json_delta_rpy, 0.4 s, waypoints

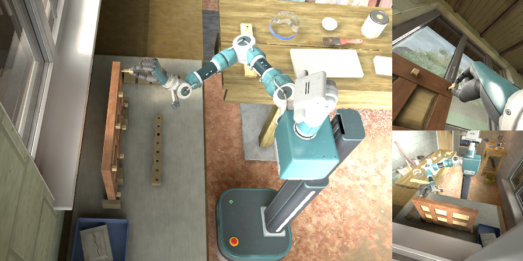R 644 -313 312, 100 -3 2, -2 -8 100, 2, tips 14 35 124, 16 59 126, 7 44 66, -9 40 59, -19 36 59. Base. Camera 559 686 1615, -10 -49 -86, -99 3 10

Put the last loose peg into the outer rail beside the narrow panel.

{"arm": {"position": {"x": 6.6, "y": -0.4, "z": -0.2}, "grip": 0.00, "thumb": {"thumb_x": 3.6, "thumb_y": 26.6, "thumb_z": -11.5}, "index": {"index_x": 4.7, "index_y": -28.6, "index_z": -13.5}, "middle": {"middle_x": -0.1, "middle_y": -0.1, "middle_z": 1.2}, "ring": {"ring_x": -0.2, "ring_y": 0.0, "ring_z": 0.0}, "little": {"little_x": 0.8, "little_y": 0.1, "little_z": 0.4}}, "base": {"forward": -0.6, "left": -0.4, "turn_left": 0.0}}
